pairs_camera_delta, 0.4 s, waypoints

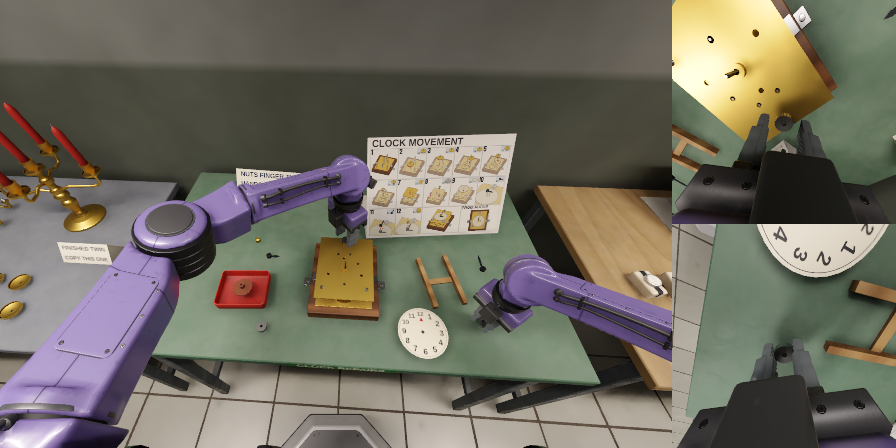R 356 235 666, 0 64 77, -52 -66 55, 23. L 27 32 735, 0 64 77, -60 -61 51, 38. Base. Head 0 50. Camera 696, 0 -64 -77

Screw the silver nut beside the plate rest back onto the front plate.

R: position x=-91 y=-41 z=-19 rotation rx=-0.4 ry=-25.8 rz=-30.9 grip=-23 | L: position x=-43 y=+24 z=-36 rotation rx=-0.2 ry=-33.4 rz=-39.7 | base forward=+0 left=+0 turn_left=+0.0
